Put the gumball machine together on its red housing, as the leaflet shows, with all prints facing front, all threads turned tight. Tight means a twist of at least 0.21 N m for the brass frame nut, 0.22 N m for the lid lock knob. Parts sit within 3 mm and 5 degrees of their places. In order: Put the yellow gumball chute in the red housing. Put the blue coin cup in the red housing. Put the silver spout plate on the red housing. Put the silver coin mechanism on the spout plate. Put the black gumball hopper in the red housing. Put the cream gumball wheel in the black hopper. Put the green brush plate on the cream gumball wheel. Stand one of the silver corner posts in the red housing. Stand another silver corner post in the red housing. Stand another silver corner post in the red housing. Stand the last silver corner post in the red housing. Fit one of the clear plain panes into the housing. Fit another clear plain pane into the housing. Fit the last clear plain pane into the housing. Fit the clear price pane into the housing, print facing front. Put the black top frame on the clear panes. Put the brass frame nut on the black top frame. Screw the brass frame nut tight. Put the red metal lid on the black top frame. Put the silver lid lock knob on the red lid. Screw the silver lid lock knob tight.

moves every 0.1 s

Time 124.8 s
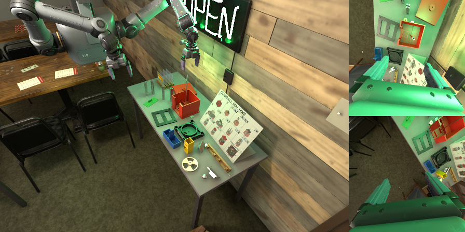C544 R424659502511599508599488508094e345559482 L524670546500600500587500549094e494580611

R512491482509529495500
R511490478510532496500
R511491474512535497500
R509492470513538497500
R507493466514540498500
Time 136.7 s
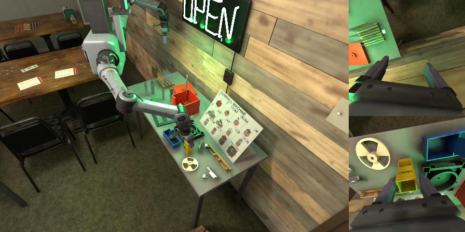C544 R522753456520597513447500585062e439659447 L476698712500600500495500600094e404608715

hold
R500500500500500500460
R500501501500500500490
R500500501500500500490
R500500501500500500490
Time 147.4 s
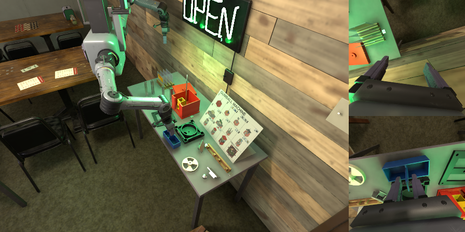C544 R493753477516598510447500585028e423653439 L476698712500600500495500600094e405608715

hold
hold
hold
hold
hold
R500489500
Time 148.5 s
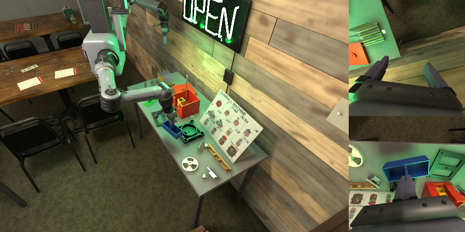C544 R495734486514598513429500571003e425650440 L476698712500600500495500600094e405608715

R514462544500466500500e535480516
R516464545500463501500e540478521
R520467543500461501500e543470528
R526469540500461500500e542464534
R533476539500463499500e543469541
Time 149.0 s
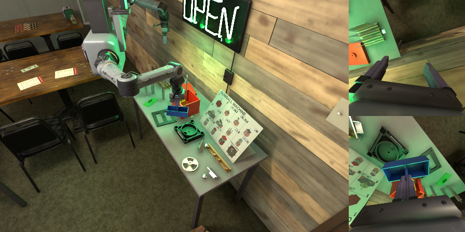C544 R504716507502598519401500515003e446635453 L476698712500600500495500600094e405608715

R537486539500466500500e544473550
R538495541500469500500e542475557
R538499543500470499500
R535503545500469499500
R532506546500467499500
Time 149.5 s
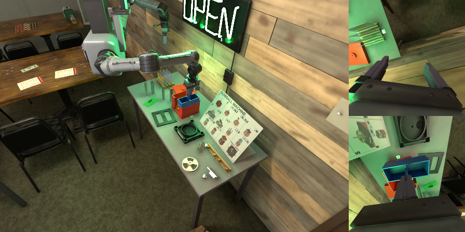C544 R526711532490598516415499448003e470625485 L476698712500600500495500600094e405608715

R528506546500462499500
R522505546500457499500
R513503542500454499500
R504501536500452499500
R497500530500452500500
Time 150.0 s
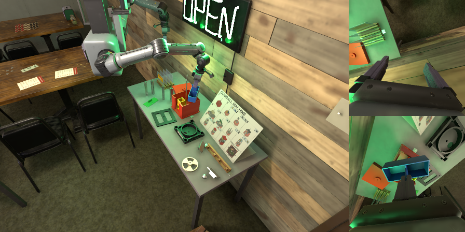C544 R536714556482598504481500402003e478626526 L476698712500600500495500600094e405608715

R493501525500454500500e495501538
R491504519500460500500e496502523
R491506514500468500500e497500513
R494509508500479500500e500504506
R497512504500490500500e502508501
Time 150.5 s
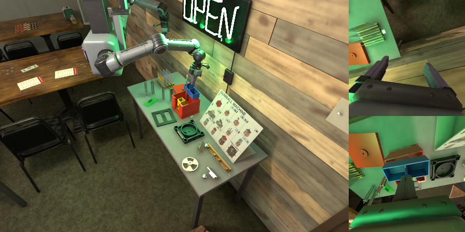C544 R532716566484598491546500411003e476627539 L476698712500600500495500600094e404608715

R499509501500497500500
hold
R500500500500500500500
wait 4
R500500500
R500502501
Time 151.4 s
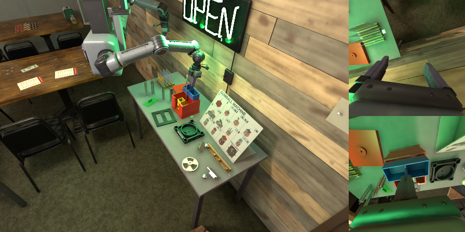C544 R532719566484598491549500413003e476628539 L476698712500600500495500600094e404608715

R500504501
R501505501
R501505500
R500504500
R500503500
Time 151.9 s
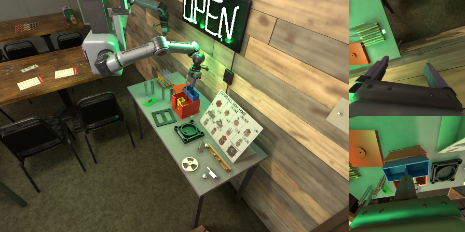C544 R532722566484598491549500413003e477630539 L476698712500600500495500600094e404608715

hold
hold
hold
R500508500
R500518500
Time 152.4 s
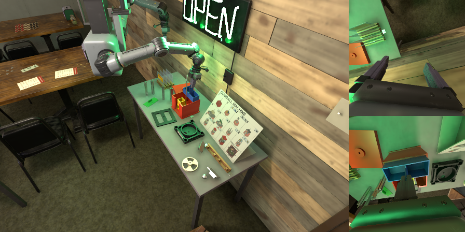C544 R532725566484598491549500413003e477631539 L476698712500600500495500600094e404608715

R500529500e505524501
R500536500e504531504
R500540500e503532504
R500539500e502534505
R500532500e501527505
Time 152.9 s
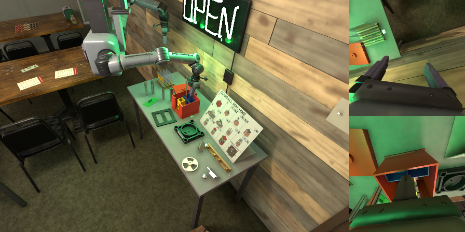C544 R532743566484598491549500413003e479647541 L476698712500600500495500600094e405608715

R500524501
R501516500
R500509500
R500504500
hold
hold
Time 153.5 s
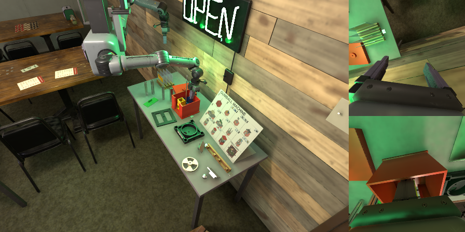C544 R532751566484598491549500413003e479653543 L476698712500600500495500600094e404608715

R500501500500499500517
R500500500
hold
hold
hold
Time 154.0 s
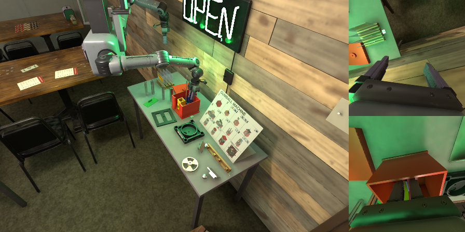C544 R532751566484598490550500413019e479653543 L476698712500600500495500600094e405608715

hold
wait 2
R502488501
R504476502
R507475500501501500500
R509480493501502499503
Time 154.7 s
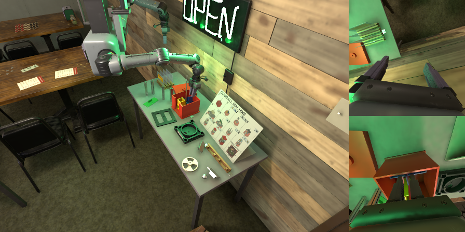C544 R533744567484598491550500413020e479649543 L476698712500600500495500600094e404608715

R515484478502504497500
R522488463503507494507
R524491451504509492500
R521494445504511490512e504491432
R514499441504513488500
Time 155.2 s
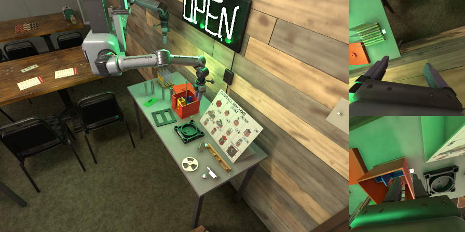C544 R543737549493600497539500408032e481642519 L476698712500600500495500600094e404608715

R505503439505514486505
R494506441504515485500
R486509442503517484506
R483512444503517483500
R482513443502517482506
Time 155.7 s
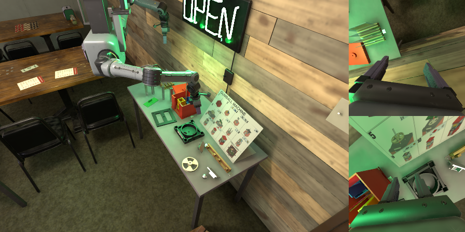C544 R541741513525597501507500400043e467642474 L476698712500600500495500600094e404608715

R484513441500518482500e458509446
R488514441499518482500e460514456
R491518442498517483500e462520464
R490523443497516484500e464525469
R491528447496514486500e471525479
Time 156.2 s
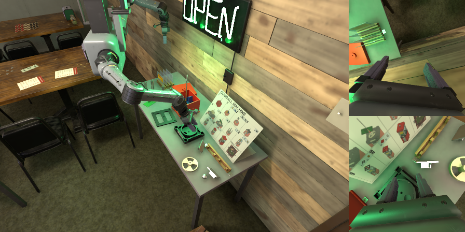C544 R533750481554583486474501404049e446652451 L476698712500600500495500600094e404608715

R493532454496511489503
R500529469497507493500
R505522483499503496500e500516502
R505511493499501498500e500510501
R501504497500500500503e499504500
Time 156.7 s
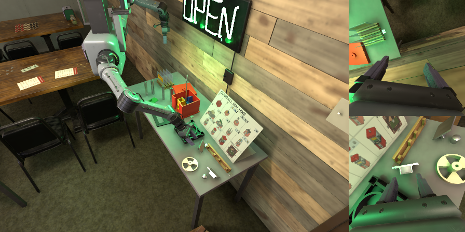C544 R533762466561576475462500408050e441660448 L476698712500600500495500600094e404608715

R501500501500500500500
hold
R500500501
hold
hold
hold
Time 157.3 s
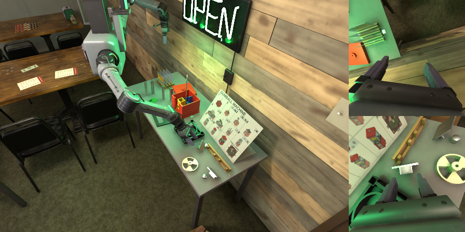C544 R533763466561575475462500408052e441661448 L476698712500600500495500600094e404608715

hold
hold
R509509497
R518518493500501500500
R520521493
R517519494
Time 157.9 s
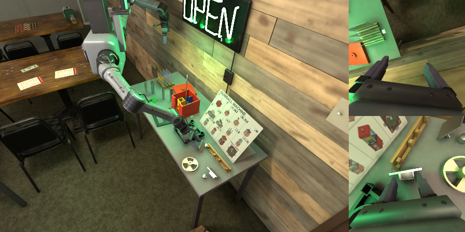C544 R539769463561575474461500408052e447664453 L476698712500600500495500600094e404608715

R509512496
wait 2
R500499500500500500460
R500500500500500500460
R500500500500500500460
hold
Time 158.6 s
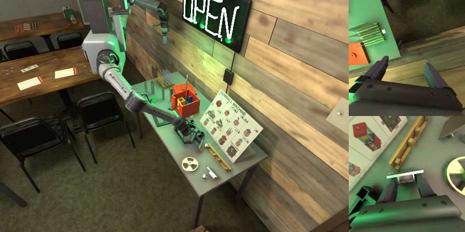C544 R541772462561575475461500408052e449666455 L476698712500600500495500600094e404608715

hold
R500500500500500500460
hold
hold
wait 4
R500489500
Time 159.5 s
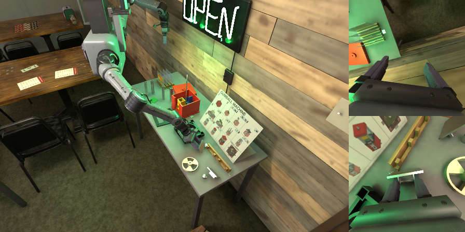C544 R541772462560576475461500408039e449666455 L476698712500600500495500600094e404608715

R500478500
R500473502
R498475506500499500500
R492475518500496501500e493485493
R486474531501493503500
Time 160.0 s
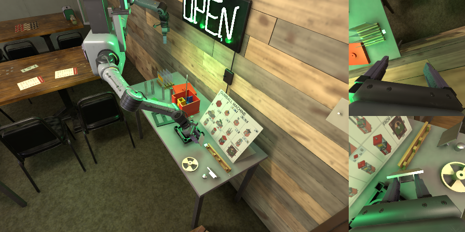C544 R538757468560576477465500406039e445660450 L476698712500600500495500600094e404608715

R482473541502491504500
R480472547502489505500
R478472549501487506500
R478472549501485507500
R479473547501479510500
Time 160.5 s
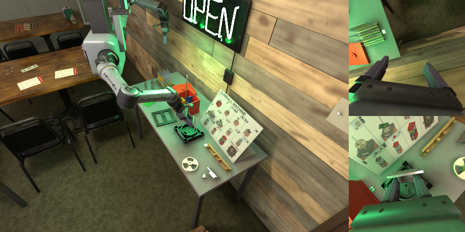C544 R527742494555583494490500401039e441653448 L476698712500600500495500600094e404608715

R480474545500473513500e508483504
R478477547499473513500e513483509
R476481551499476512500e520484515
R473486554498480509500
R473490554498484507500
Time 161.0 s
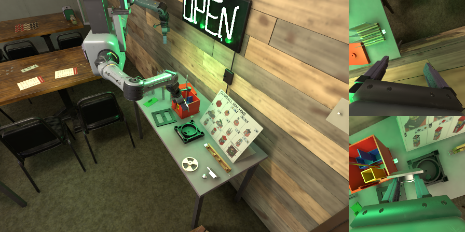C544 R516732518536593511531500405039e449645453 L476698712500600500495500600094e404608715

R472495554498488506500
R473498553498490505500
R475502548499492504500e526495529
R479505540499493503500e522496527
R487508525e515499520
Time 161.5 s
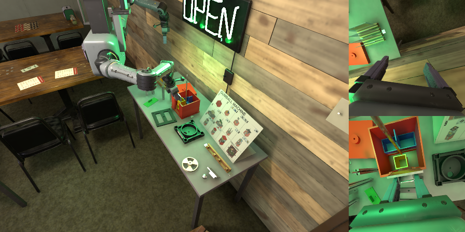C544 R501733547525596514549500413039e464642469 L476698712500600500495500600094e405608715

R494510512500498501500e508503511
R498506504e502503502
Re500501500
hold
hold
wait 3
